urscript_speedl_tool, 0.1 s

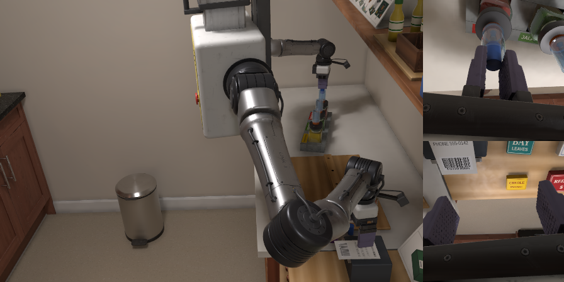R 315 795 895, 0 100 0, 8 0 -100, 94. L 442 816 1899, 0 100 0, -32 0 -95, 18. Base. Camera 1861, -4 49 87, 100 8 0

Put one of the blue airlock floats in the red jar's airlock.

speedl(in_tool([0.000, 0.000, 0.000, 0.00, 0.00, 0.00]), a=5) # right
rq_move(0) # right
speedl(in_tool([0.004, -0.002, 0.043, 0.00, 0.00, 0.00]), a=5) # left
rq_move(213) # left
set_base([0.000, 0.000, 0.00])
